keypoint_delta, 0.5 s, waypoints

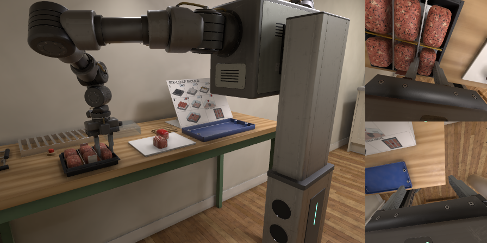R 424 74 1372, 0 100 0, 80 0 60, 110. L -298 311 778, 0 100 0, 83 0 56, 35. Base. Camera 1237, 0 25 97, 100 2 0

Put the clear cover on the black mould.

L501487499506501506491501496
